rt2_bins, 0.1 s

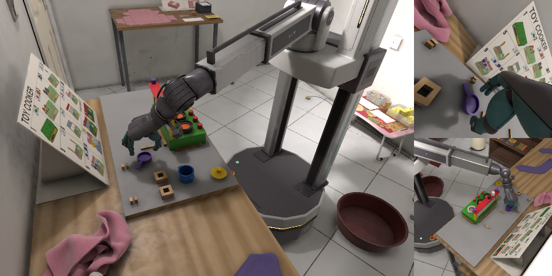R 822 67 902, -10 -22 -97, 91 -41 0, 57, tips 15 12 122, 24 83 123, 6 83 123, -9 31 79, -18 32 70. Base. Camera 1080 712 1473, -49 -62 -61, -81 59 4

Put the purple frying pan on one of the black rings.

0 128 128 124 128 128 128 99 128 128 128 128 128 128 128 128 128 128 128 128 128 128 128 128 128 128
